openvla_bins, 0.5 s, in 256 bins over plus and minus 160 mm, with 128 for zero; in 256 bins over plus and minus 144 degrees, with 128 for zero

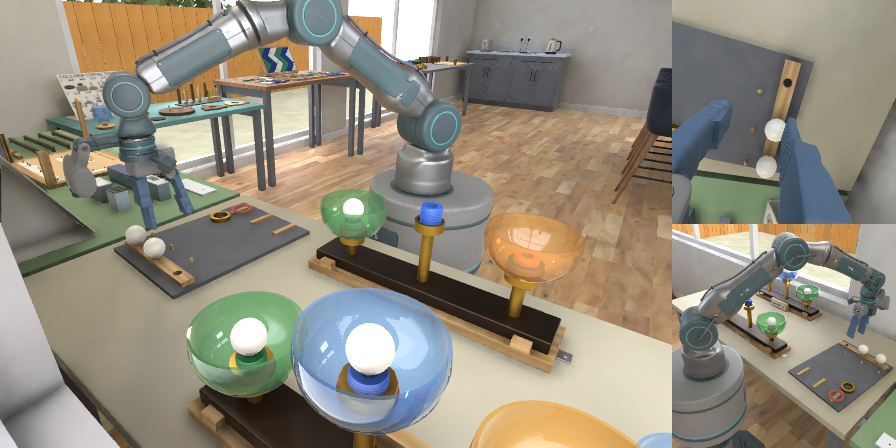R -372 -6 813, -1 90 43, -69 31 -65, 62. Base. Camera 484, 1 -90 -44

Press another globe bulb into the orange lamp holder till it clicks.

98 140 144 128 129 129 177 128 128 128
